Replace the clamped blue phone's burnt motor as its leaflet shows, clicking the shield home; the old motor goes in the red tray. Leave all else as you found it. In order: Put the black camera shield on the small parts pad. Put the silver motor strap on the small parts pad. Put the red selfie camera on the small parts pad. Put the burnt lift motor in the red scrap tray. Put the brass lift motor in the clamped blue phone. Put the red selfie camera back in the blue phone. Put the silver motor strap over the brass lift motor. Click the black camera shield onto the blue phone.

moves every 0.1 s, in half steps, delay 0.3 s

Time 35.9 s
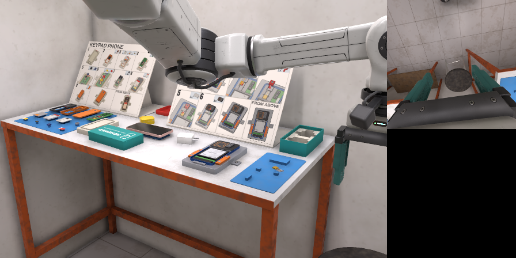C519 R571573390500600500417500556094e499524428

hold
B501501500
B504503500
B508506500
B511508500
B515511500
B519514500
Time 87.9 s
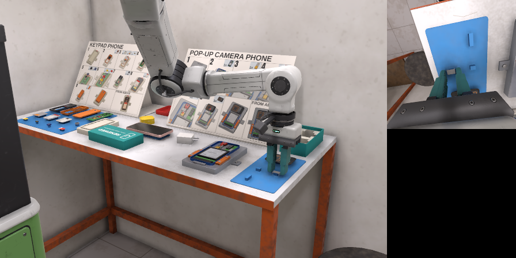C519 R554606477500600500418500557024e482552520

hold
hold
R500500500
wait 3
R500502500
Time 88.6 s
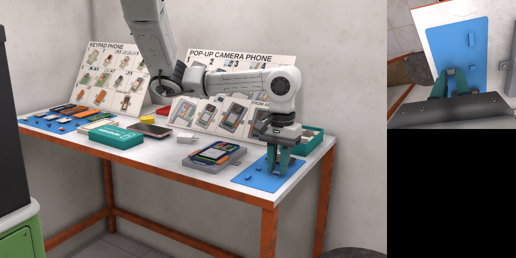C519 R554606477500600500418500557019e482552520

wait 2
R500494500
R497486501
R494480506
R486478516
R469474533
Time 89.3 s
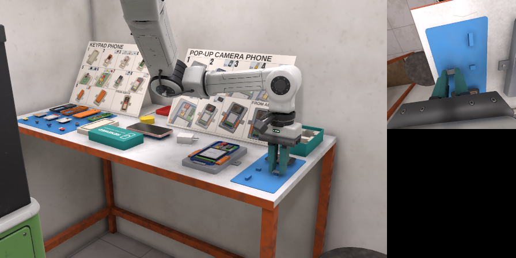C519 R554606477500600500418500557018e482552520

R450472550e444474533
R440478559e428468534
R439484563e422468527
R438490565e418466521
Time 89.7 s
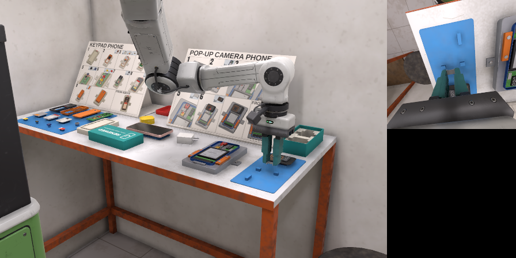C519 R549600482500600500418500557018e478550522

R436494564
R436498564
R436504564
R438508565
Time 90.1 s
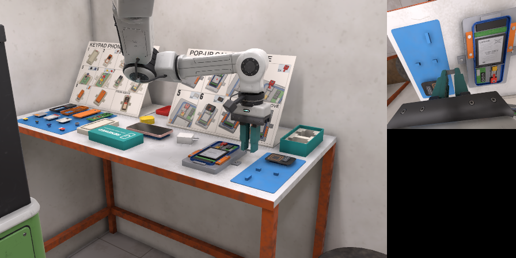C519 R536597496500600500418500557018e462543529

R442512560
R457514542
R475514527
R489510513
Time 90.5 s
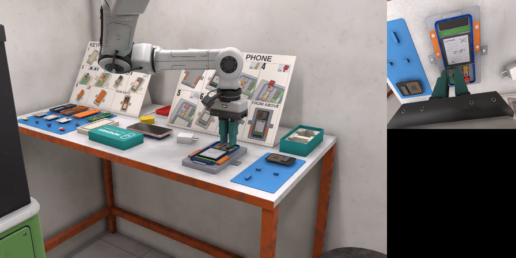C519 R523599510500600500418500557018e444536530

hold
hold
R500498500
hold
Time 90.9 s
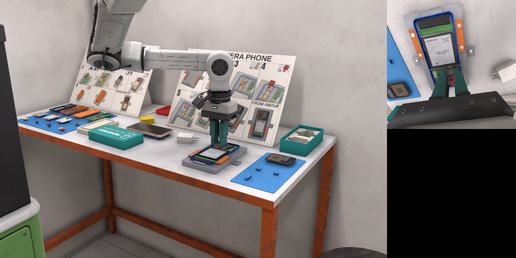C519 R518601515500600500418500557018e437533528

hold
R500504500
R500508500500502500500
R500508500
R500506500
R500506500
hold
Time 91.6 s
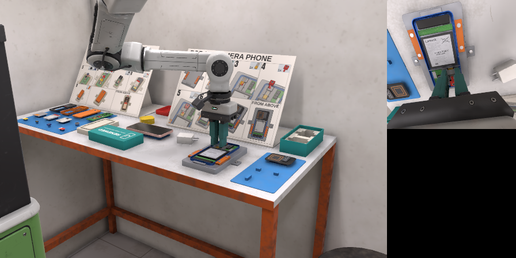C519 R518602515500600500418500557018e437533528

hold
R500502500500500500510
R500502500500500500505
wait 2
R501500498
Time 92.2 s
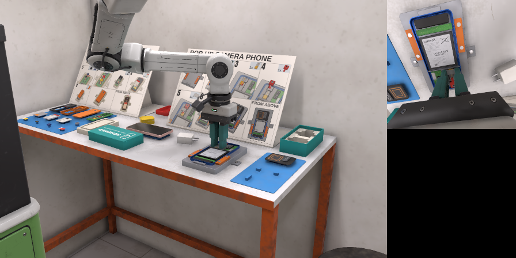C519 R518603515500600500418500558018e437533528

R501492498
R503486499
R510484497
R522484491e527500514
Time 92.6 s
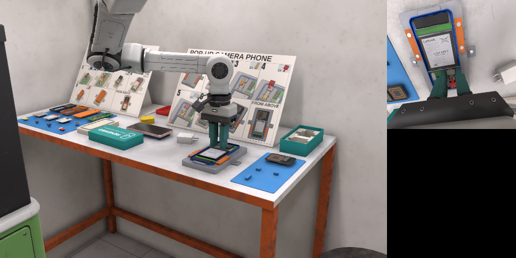C519 R518603515500600500418500558023e437534528

R551482478e555510518
R575482468e583520517
R593486461e604526512
R602494458e612528507
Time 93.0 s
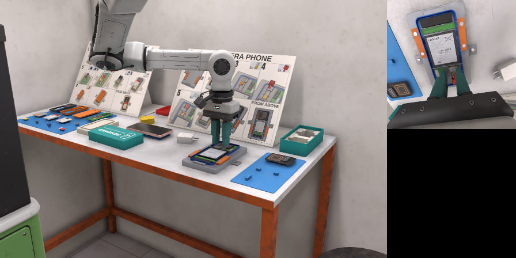C519 R520600514500600500418500558023e439533530

R605500457e618526498
R602504458e613522492
R595512460e603516486
R586518463e590512481
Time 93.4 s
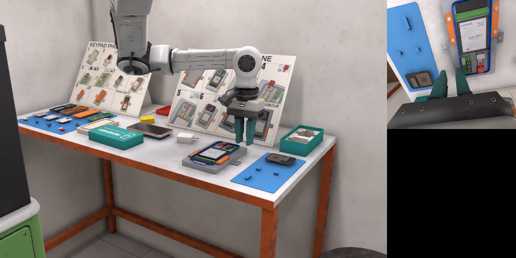C519 R539598506500600500418500558023e460538532

R562518476
R537518486
hold
hold
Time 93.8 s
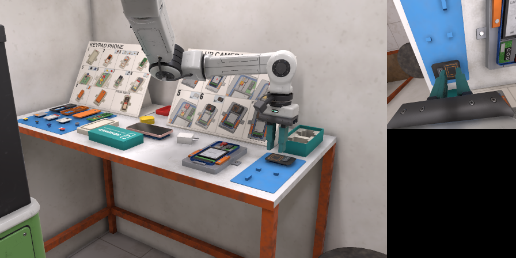C519 R559600497499600500418499558023e483542529

R500500500
hold
hold
R500506500
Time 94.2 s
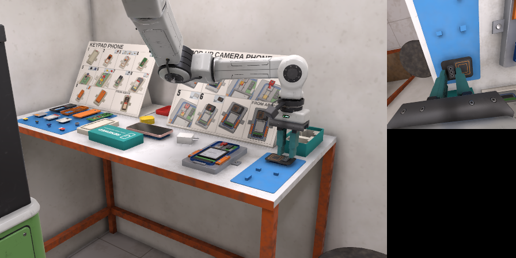C519 R564602495500600500418500558023e487543527

R500512500500498500500
R500512500
R499510502
R500506500
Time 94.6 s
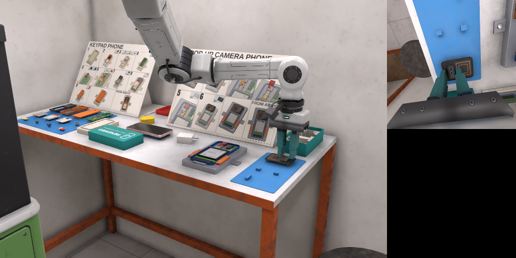C519 R564603495500600500418500558023e487543527

R500502500
hold
R500500500500500500477
hold
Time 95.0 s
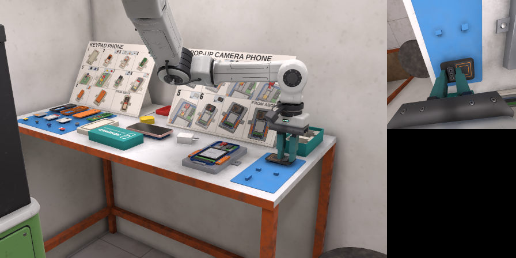C519 R564605495500600500418500557023e487544526

hold
hold
hold
hold
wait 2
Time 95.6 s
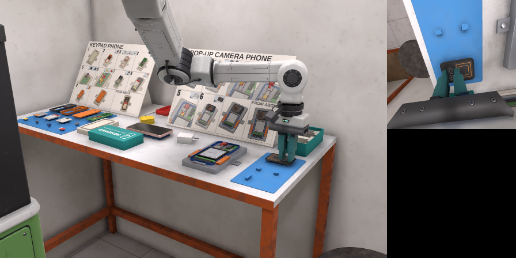C519 R564605496500600500418500557015e487544526

R500492500
R497484501
R492478504
R480478510
R456476520
R436478530e435486521
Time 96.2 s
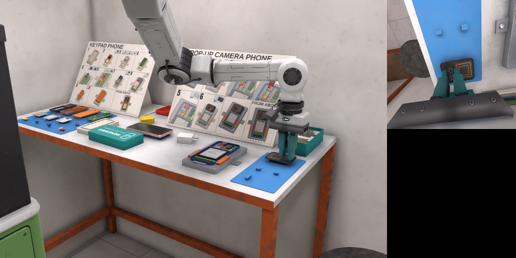C519 R564604496500600500418500557015e487544527

R426482535e422482521
R423488536e416484514
R421494537e414484507
R421498537e412482502
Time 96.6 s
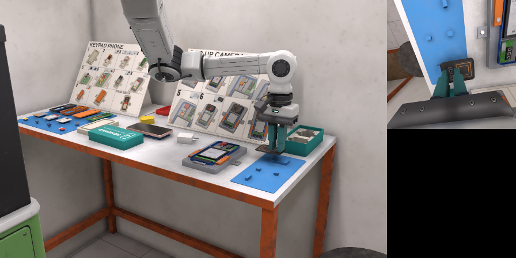C519 R555599500500600500418500557015e478542530

R423502536e413480499
R426508533
R444512526
R467510516
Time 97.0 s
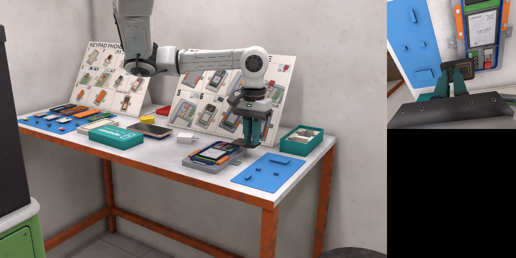C519 R539597508500600500418500557015e459538532

R485506507
hold
hold
R500500500
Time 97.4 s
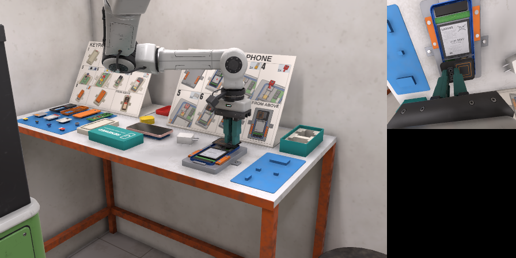C519 R527600514500600500418500557015e446535531

hold
R500504500500502500500
R502508501
R502508501
R500506500
hold
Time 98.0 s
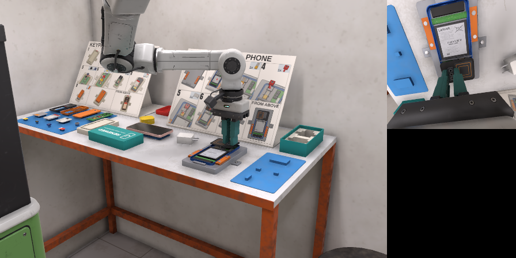C519 R526600514500600500418500557015e445535530

hold
R500502500
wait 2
R500504500
R500508500
R500512500
R500514500
R500514500
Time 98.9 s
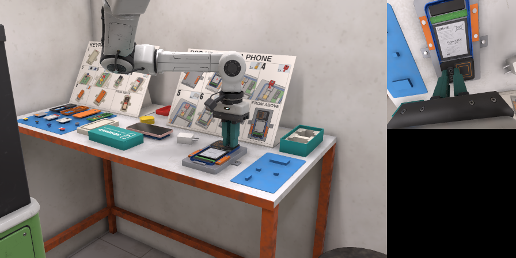C519 R526602514500600500418500558015e445536530

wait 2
R500508500
R500502500
R500498500
R500496500
hold
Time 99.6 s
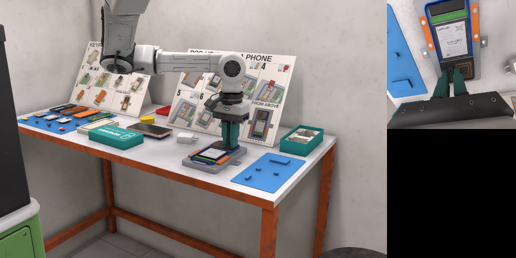C519 R526602514500600500418500558015e445536530

hold
R500498500
R500500500500500500519
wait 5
R500498500
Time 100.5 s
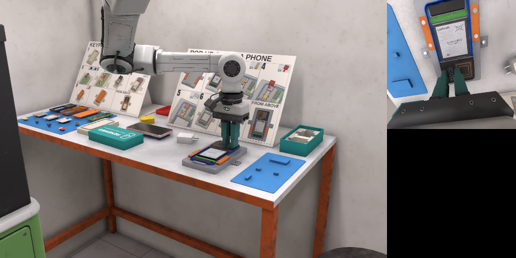C519 R526602514500600500418500558022e445536530

R500492500
R500484500
R500476500
R499468497
